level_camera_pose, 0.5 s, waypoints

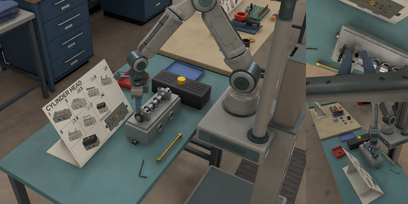R -65 985 1242, -1 100 0, 6 0 100, 22. Camera 1144, 0 61 79, 100 0 0
R484746560499600500506500600022

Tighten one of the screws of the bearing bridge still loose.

R484746560500600500565500576000
